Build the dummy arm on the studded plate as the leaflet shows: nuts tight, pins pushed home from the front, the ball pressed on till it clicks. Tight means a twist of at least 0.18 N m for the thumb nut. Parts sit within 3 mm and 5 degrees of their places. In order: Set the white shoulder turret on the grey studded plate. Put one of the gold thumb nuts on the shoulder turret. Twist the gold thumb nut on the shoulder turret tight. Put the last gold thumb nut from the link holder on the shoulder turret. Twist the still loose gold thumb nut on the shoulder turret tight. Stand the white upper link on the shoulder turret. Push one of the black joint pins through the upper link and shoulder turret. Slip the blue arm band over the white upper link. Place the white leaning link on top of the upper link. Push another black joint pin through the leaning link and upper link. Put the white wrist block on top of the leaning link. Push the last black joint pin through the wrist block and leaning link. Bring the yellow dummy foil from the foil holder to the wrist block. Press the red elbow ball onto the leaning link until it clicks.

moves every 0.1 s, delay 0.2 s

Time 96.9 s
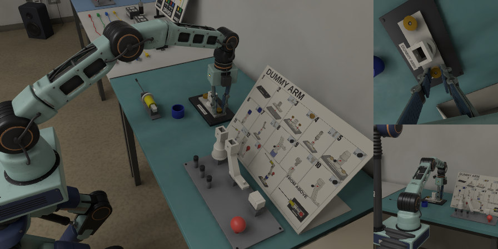C540 R532671479499600500598501521023e457583437

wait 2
R500499500500522499500
R500499499500544500500
R500500500500553500500
R500500501500550500500
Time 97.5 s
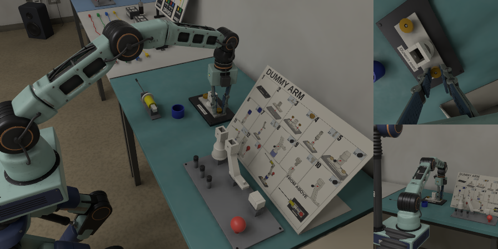C540 R532671478500600500600500508024e457583437

R500500500500532500500
R500499500500512500500
hold
hold
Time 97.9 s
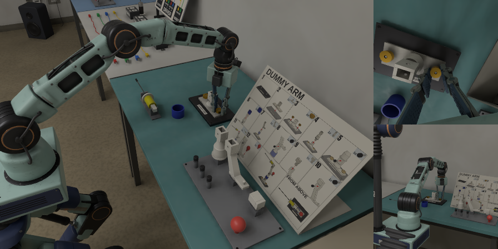C540 R532671478500600500584501445023e455583440

hold
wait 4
R500498500500500500514
R500498500500500500509
hold
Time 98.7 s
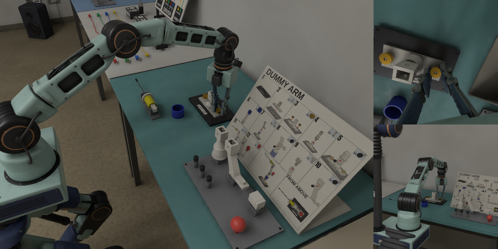C540 R532671478500600500583500444024e455583440

hold
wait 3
R500501500
R500502500
hold
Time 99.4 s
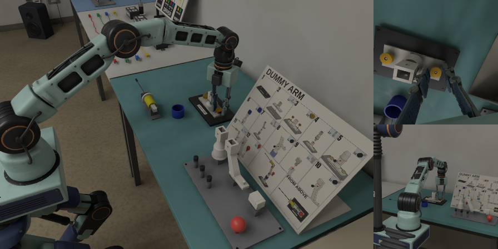C540 R532670478500600500583500444032e455583440

hold
hold
R500494500
R500486500
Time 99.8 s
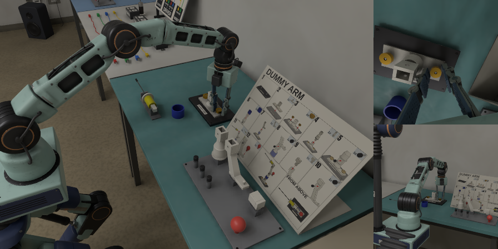C540 R532671478500600500583500444032e455583440

R501474500500499500500
R502465499500497499508
R505457496501493498500
R508454493501487497500
